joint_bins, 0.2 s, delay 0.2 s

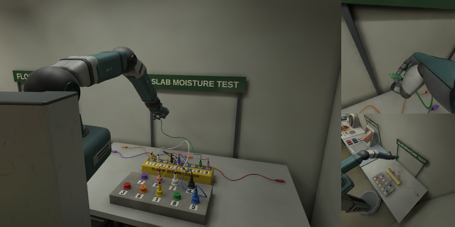R joints 11 73 60 -7 55, 859 -124 230, 54 39 -75, 61 -79 2, 3, tips 18 33 108, 18 56 109, 6 45 62. Torso joints 886. Base. Camera -420 -315 597, 96 9 -25, 9 -100 0

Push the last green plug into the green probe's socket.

133 102 169 111 97 0 129 132 125 129 125 124 128 128 128 128 128 128 128
